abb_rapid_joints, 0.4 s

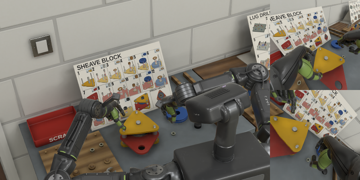R joints 109 16 -88 111 -106 87 -93, 422 43 94, -1 0 -100, 98 17 -1, 14, tips 17 27 106, 17 67 108, 6 43 74, -10 40 66, -21 39 60. L joints 76 74 -53 114 103 -67 37, 436 231 127, -12 -51 -85, -97 23 0, 47, tips 15 -4 124, 15 -89 124, 7 -44 74, -10 -40 66, -22 -39 60. Torso joints 305. Base. Camera -752 471 1178, 78 -19 -60, -28 -96 -5
T_ROB_R: MoveAbsJ [109.4,15.7,-88.4,111.2,-106.4,87.0,-93.1], vmax, fine, tool0;
T_ROB_R: g_MoveTo 13.6;
T_ROB_R: Set_thumb [17.0,26.7,106.2];
T_ROB_R: Set_index [17.2,67.1,107.5];
T_ROB_R: Set_middle [6.3,43.5,74.0];
T_ROB_R: Set_ring [-10.0,40.3,65.8];
T_ROB_R: Set_little [-21.5,39.1,59.7];
T_ROB_L: MoveAbsJ [76.4,74.4,-53.3,114.1,103.1,-66.6,37.2], vmax, fine, tool0;
T_ROB_L: g_MoveTo 46.9;
T_ROB_L: Set_thumb [15.2,-4.5,123.8];
T_ROB_L: Set_index [14.6,-88.8,124.3];
T_ROB_L: Set_middle [6.6,-43.9,74.1];
T_ROB_L: Set_ring [-9.8,-40.0,66.0];
T_ROB_L: Set_little [-21.6,-39.4,59.6];
Set_torso [304.6];
Set_base [0.0,0.0,0.0];

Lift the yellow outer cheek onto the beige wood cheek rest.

T_ROB_R: MoveAbsJ [110.5,14.9,-87.3,109.7,-104.9,87.7,-94.0], vmax, fine, tool0;
T_ROB_R: g_MoveTo 13.7;
T_ROB_R: Set_thumb [17.2,26.7,106.9];
T_ROB_R: Set_index [17.0,66.9,107.5];
T_ROB_R: Set_middle [6.3,43.5,74.2];
T_ROB_R: Set_little [-21.4,38.9,60.0];
T_ROB_L: g_MoveTo 46.6;
T_ROB_L: Set_thumb [15.4,-4.4,123.8];
T_ROB_L: Set_index [14.6,-89.0,124.3];
T_ROB_L: Set_middle [6.6,-43.9,74.2];
T_ROB_L: Set_ring [-9.9,-40.1,65.4];
T_ROB_L: Set_little [-21.4,-39.1,59.6];
